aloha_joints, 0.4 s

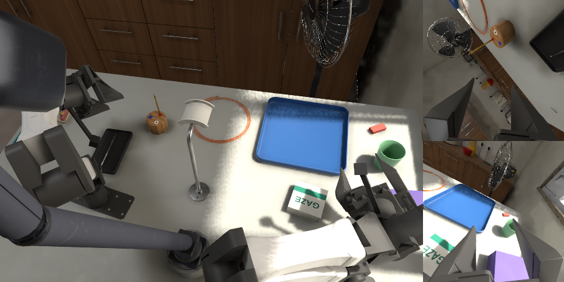R joints -56 -68 167 33 28 104, 268 -305 153, 93 20 -32, 35 -74 57, 75. L joints -49 -41 147 36 36 3, 278 337 134, 85 -26 -46, -14 73 -67, 75. Camera -200 -185 785, 54 27 -80, 36 -93 -7
[-0.854, -0.721, 2.563, 0.622, 0.625, 0.059, 1.00, -0.982, -1.192, 2.921, 0.579, 0.491, 1.819, 1.00]

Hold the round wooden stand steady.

[-0.719, -0.548, 2.443, 0.714, 0.788, 0.234, 1.00, -0.478, -1.126, 2.901, 0.346, 0.726, 1.723, 1.00]
